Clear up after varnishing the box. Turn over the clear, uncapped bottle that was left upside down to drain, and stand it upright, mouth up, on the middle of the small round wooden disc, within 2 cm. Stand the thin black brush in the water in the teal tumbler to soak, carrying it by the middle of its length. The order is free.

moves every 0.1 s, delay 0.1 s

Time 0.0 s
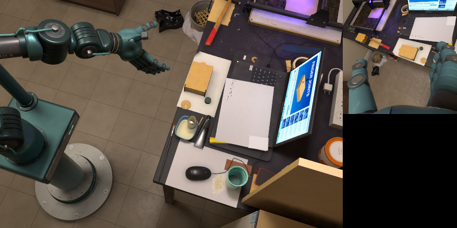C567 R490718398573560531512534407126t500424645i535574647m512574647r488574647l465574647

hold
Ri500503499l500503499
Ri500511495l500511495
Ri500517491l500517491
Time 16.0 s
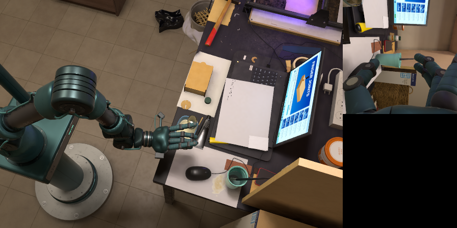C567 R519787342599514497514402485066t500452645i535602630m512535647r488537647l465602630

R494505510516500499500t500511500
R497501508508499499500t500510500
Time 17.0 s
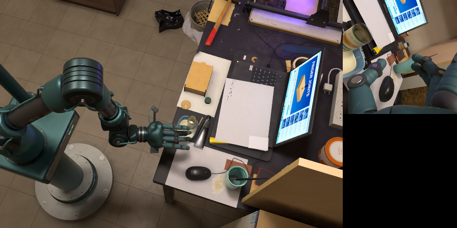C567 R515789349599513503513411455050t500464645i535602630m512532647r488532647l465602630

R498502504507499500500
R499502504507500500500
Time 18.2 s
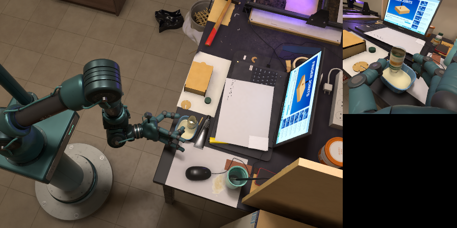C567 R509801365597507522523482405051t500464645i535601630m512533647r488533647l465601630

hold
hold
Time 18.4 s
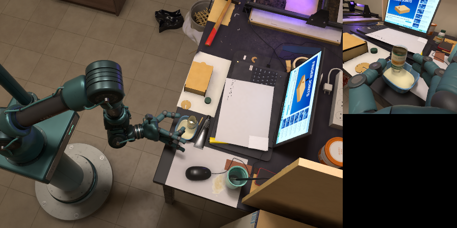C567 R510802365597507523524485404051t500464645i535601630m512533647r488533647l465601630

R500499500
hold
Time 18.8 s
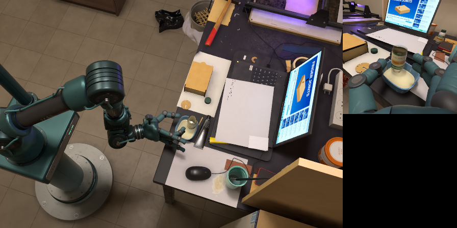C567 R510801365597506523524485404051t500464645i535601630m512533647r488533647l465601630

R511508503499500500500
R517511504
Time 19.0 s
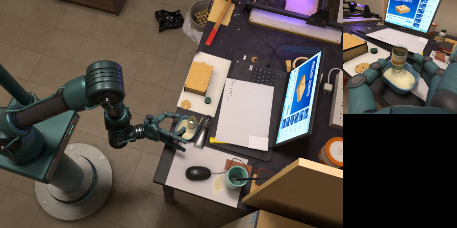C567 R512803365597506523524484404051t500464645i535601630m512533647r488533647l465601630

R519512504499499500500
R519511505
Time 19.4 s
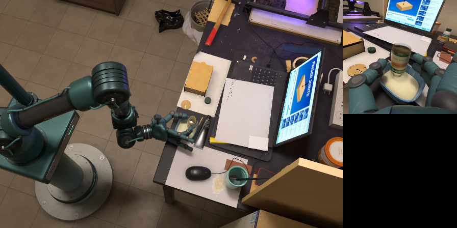C567 R519807367597507524525483405051t500464645i535601630m512533647r488533647l465601630

R509504502
R505502501
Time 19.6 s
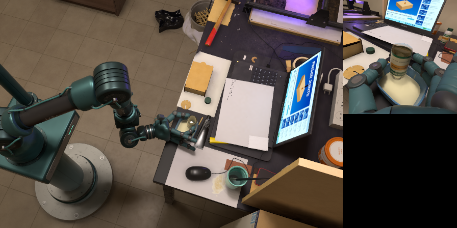C567 R521808368597507524525483405051t500464645i535601630m512533647r488533647l465601630

hold
hold
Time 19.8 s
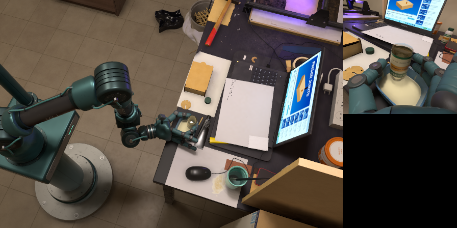C567 R521808368597507524525483405051t500464645i535601630m512533647r488533647l465601630

Rt500502500m500498500r500498500
Rt500505500m500495500r500495500
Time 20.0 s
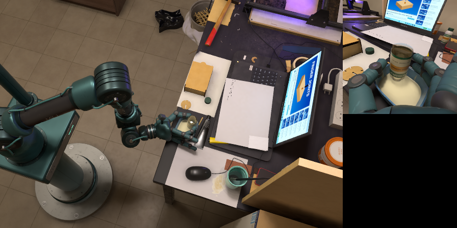C567 R521808368597507524525483405050t500464645i535601630m512533647r488533647l465601630

hold
Rt500505500m500495500r500495500
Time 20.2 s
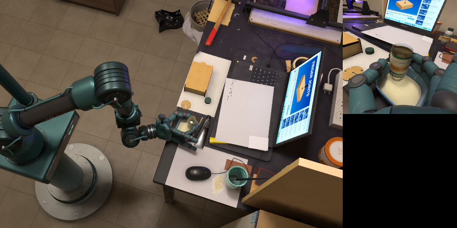C567 R521808368597507524525483405045t500467645i535601630m512530647r488530647l465601630

Rt500505500m500495500r500494500
Rt500506500m500495500
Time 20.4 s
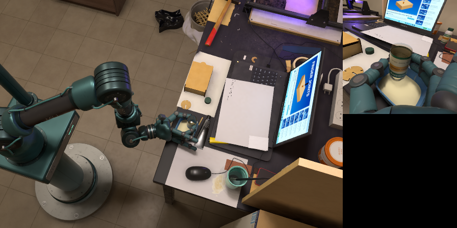C567 R521808368597507524525483405040t500469645i535601630m512527647r488527647l465601630

hold
Rt500503499i500500499m500498499r500499499l500500499
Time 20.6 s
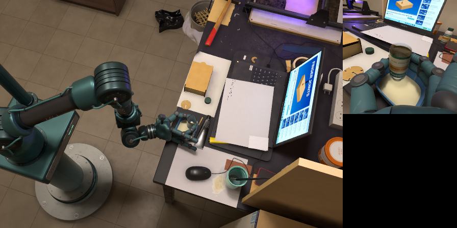C567 R521808368597507524525483405037t500470645i535601630m512526647r488525647l465601630

Rt500502499i500498501l500498501
Ri500498502m500497499l500498502
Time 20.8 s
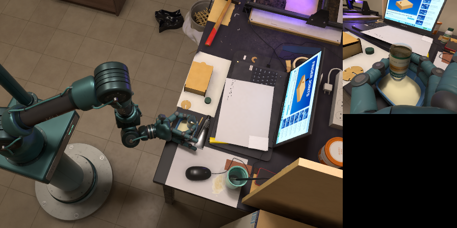C567 R521808368597507524525483405037t500471645i535599632m512527647r488525646l465599632

Ri500499501l500499501
hold
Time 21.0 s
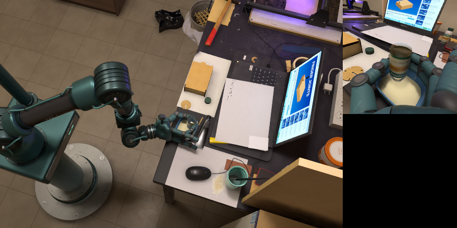C567 R521808368597507524525483405037t500470644i535597634m512527647r488525646l465597634

hold
R500491501
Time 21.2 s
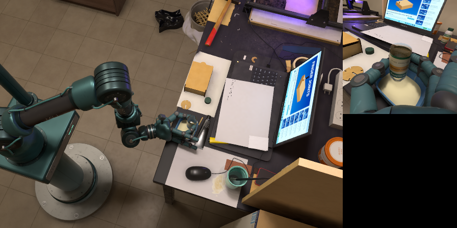C567 R521808368597507524525483405037t500470644i535598634m512526647r488525646l465598634

R499481502498500500500
R498474506491499496500
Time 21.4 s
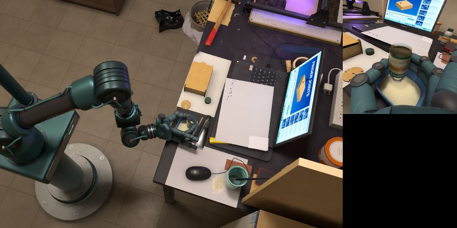C567 R521805368597507524525483405037t500470644i535598634m512526647r488525646l465598634

R497475509483498493500
R497479510473498489500
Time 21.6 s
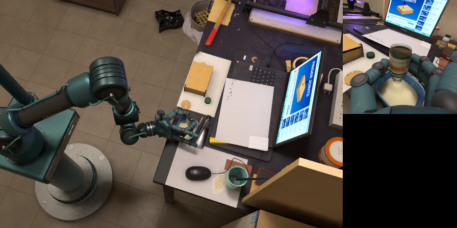C567 R520800369597505525525471408037t500470644i535598634m512526647r488525646l465598634

R496486510466498488500
R496491510463498487500
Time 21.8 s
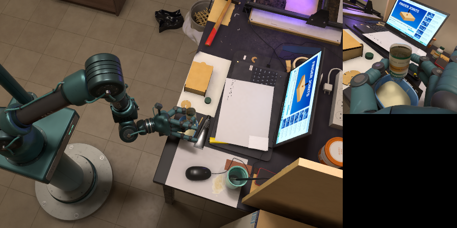C567 R520796371597503525523450417037t500470644i535598634m512526647r488525646l465598634

R495494512462497487500
R495496513462498486500
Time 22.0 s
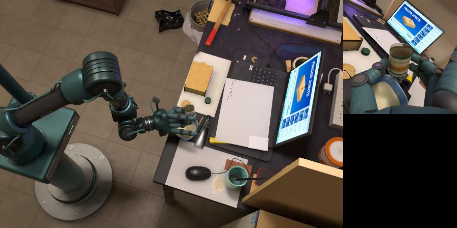C567 R519795374597501526519428433037t500470644i535598633m512526647r488525646l465598634

R494498514462498486500
R495499514461499487500
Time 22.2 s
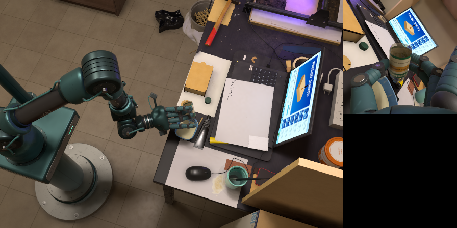C567 R518794376596499527512412454037t500470644i535598634m512526647r488525646l465598634

R494500515460499487500
R494501515460500486500
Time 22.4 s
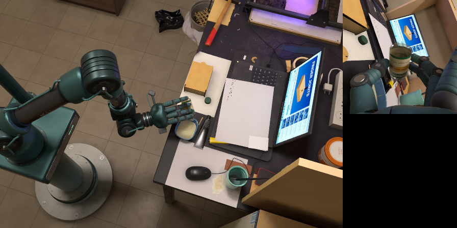C567 R517794379596498527504402480037t500470644i535598633m512526647r488525646l465598634

R494503515460500486500
R495505515460501486500
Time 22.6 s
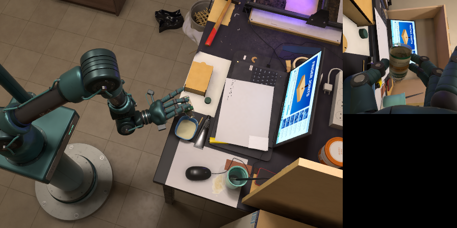C567 R516795382596496528494400507037t500470644i535598633m512526647r488525646l465598634

R496505514460501487500
R496506514460501487500
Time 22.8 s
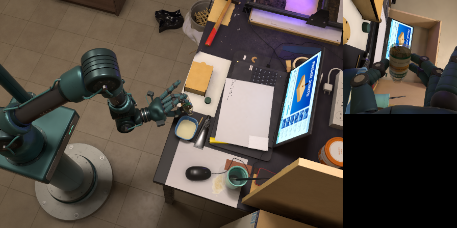C567 R515796385596496528486407533037t500470644i535598633m512526647r488525646l465598634

R496508514460501487500
R497510512460502487500
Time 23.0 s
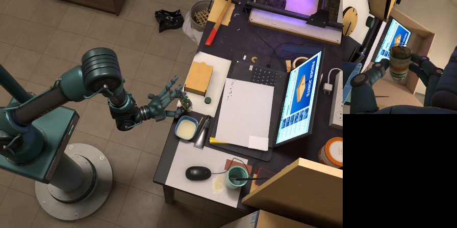C567 R514797388596495528479421557037t500470644i535598633m512526647r488525646l465598634

R498511511460503487500
R499512510459504487500
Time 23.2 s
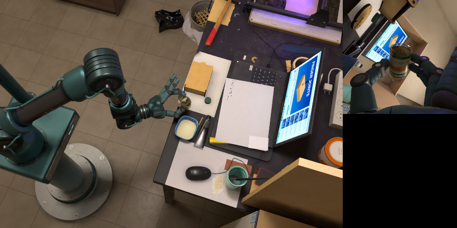C567 R514799390596494528474442577037t500470644i535598633m512526647r488525646l465598634

R499513509460504488500
R500512507461504489500
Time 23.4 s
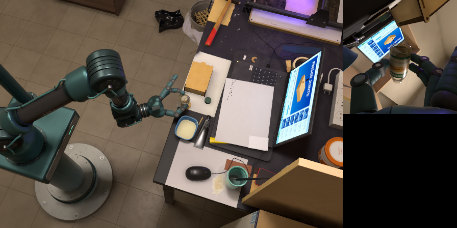C567 R514802392596494526473467591037t500470644i535598633m512526647r488525646l465598634

R501513506464504490500
R502514505471503492500
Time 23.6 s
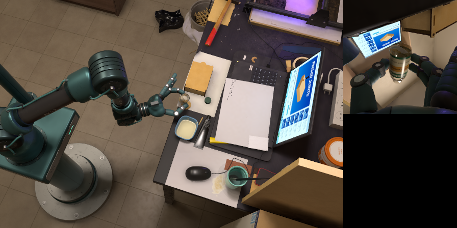C567 R514804393597494525475493596037t500470644i535598633m512526647r488525646l465598634

R502516505478502494500
R502515504486501497500
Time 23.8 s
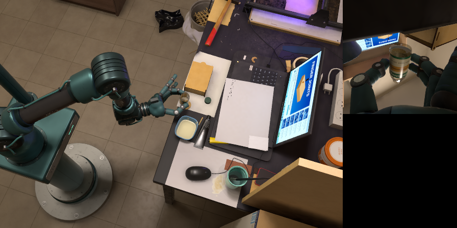C567 R514807394597494524476509597037t500470644i535598633m512526647r488525646l465598634

R502513502
R502509501
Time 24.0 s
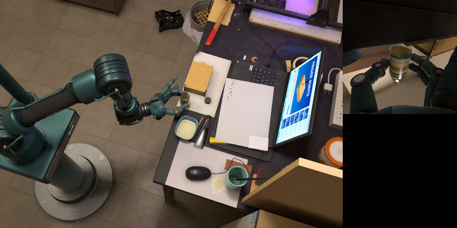C567 R515810394597495524477515596037t500470644i535598633m512526647r488525646l465598634

hold
hold
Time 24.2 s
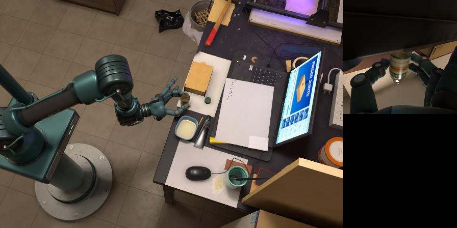C567 R515811394597494524477515596037t500470644i535598633m512526647r488525646l465598634

hold
R500501500
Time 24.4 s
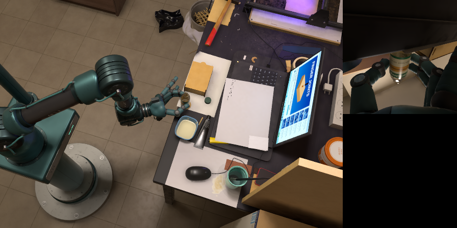C567 R515811394597495524477515596037t500470644i535598633m512526647r488525646l465598634

R501503500500500499500
R502504500
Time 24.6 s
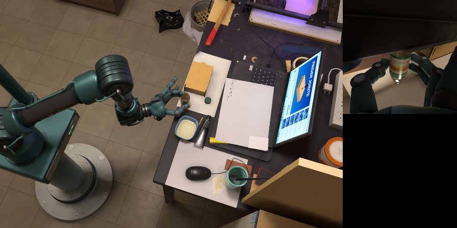C567 R515812394597494524477515596037t500470644i535598633m512526647r488525646l465598634

R502505500
R501504500
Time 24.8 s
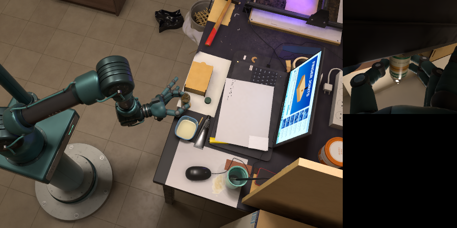C567 R516813394597494524477515596037t500470644i535598633m512526647r488525646l465598634

R501503500
R500500500
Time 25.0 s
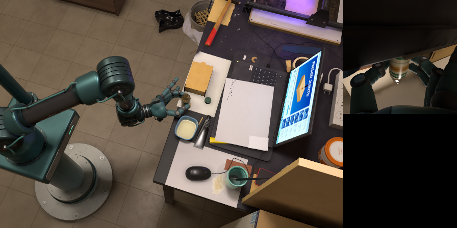C567 R516813394597494524477515596037t500470644i535598633m512526647r488525646l465598634

hold
hold
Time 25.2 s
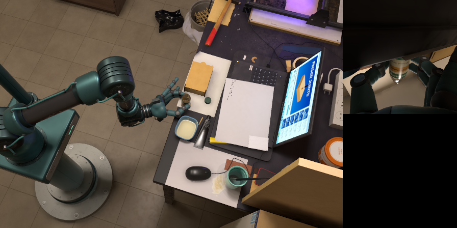C567 R516813394597494524477515596037t500470644i535598633m512526647r488525646l465598634

hold
hold
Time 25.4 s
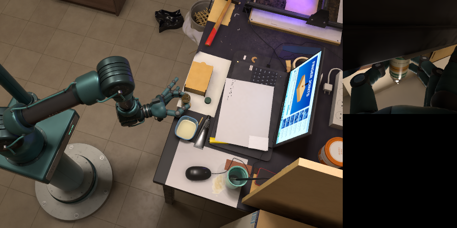C567 R516813394597494524477515596037t500470644i535598633m512526647r488525646l465598634

hold
Ri500499500r500499500l500499500
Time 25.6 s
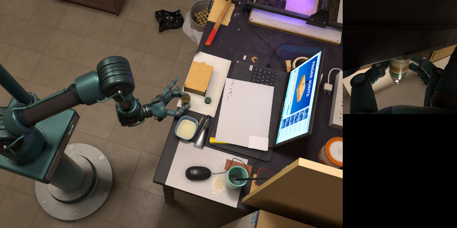C567 R516813394597494524477515596037t500470644i535598633m512526647r488525646l465598634

Rt500501500m500498500
Rt500499500i500501500m500501500r500501500l500501500
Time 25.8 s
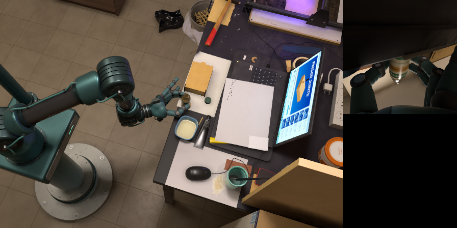C567 R516813394597494524477515596037t500470644i535596634m512526647r488524646l465596634

Ri500499501l500499501
Rt500499500m500501500
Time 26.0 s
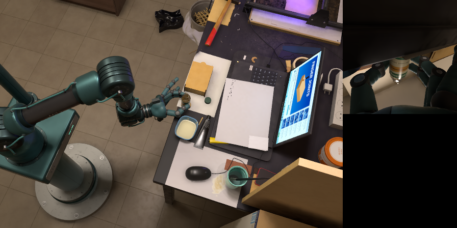C567 R516813394597494524477515596038t500470644i535597634m512527647r488525646l465597634

Rt500498500m500501500r500502500
Rt500498500i500501500m500502500r500502500l500501500
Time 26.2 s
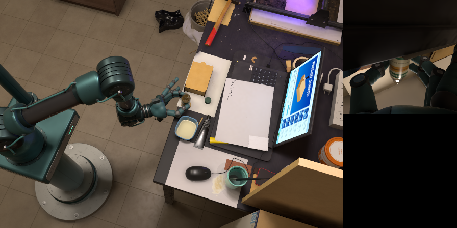C567 R516813394597494524477515596039t500469644i535596635m512528647r488526646l465596635

Rt500497500m500503500r500503500
Ri500503498m500503500r500504500l500503498
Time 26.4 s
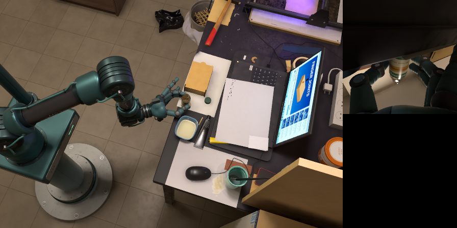C567 R516813394597494524477515596042t500468644i535597634m512529647r488527646l465597634

Ri500504497l500504497
Rt500499500
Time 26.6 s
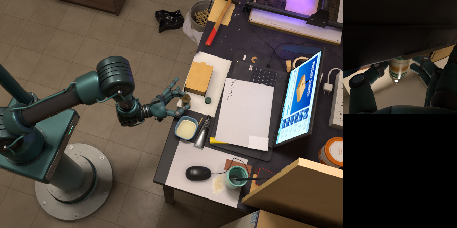C567 R516813394597494524477515596045t500467644i535598633m512530647r488529646l465598633

R496498499499500503500i500504496l500504496
R490495497498499507500
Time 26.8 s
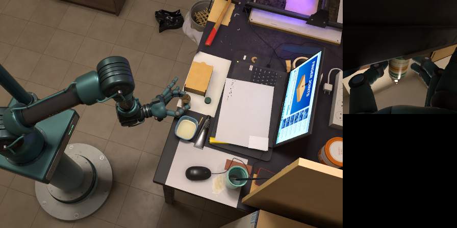C567 R515813394597495524477515596045t500467644i535599632m512531647r488530646l465599632

R483487495498498513500i500504496l500504496
R477479494497498517500i500504496l500504496
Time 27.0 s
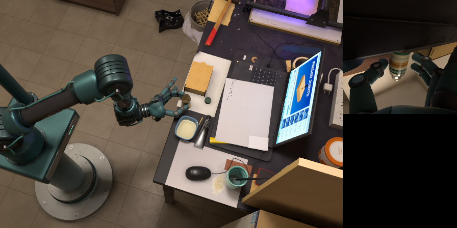C567 R512811394597503525474515596045t500467644i535598633m512531647r488530646l465598633

R476468493497498518500i500504496l500504496
R480460495497498517500
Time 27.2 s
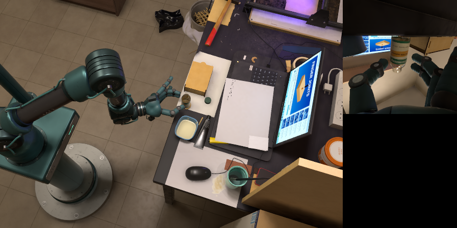C567 R507806392595515527471513595045t500467644i535599633m512531647r488530646l465598633

R485456496498498516500
R488455497498500513500
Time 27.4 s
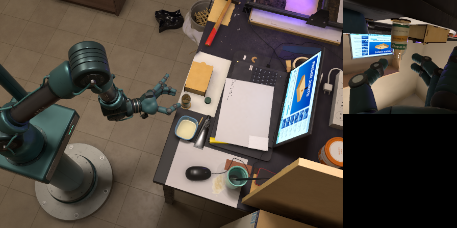C567 R504797392593526528468511594045t500467644i535598633m512531647r488530646l465598633

R490458497499501511500r500501501
R492466497499501508500i500504496l500504496
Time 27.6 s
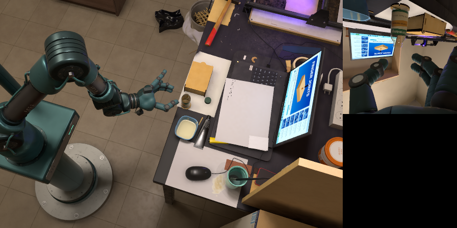C567 R502789391590533527468510594046t500467644i535598633m512531647r488530646l465598633

R494476496499501506500r500501500
R497488499
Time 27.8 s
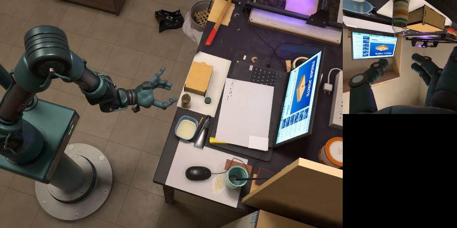C567 R500783391589537527468509594046t500467644i535598633m512531647r488531647l465598633

R499496500
Ri500504496l500504496
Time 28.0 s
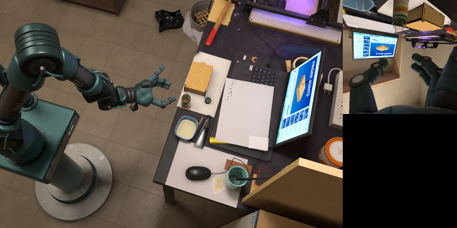C567 R500783390589538526468509594046t500467644i535598633m512531647r488531646l465598633

hold
hold
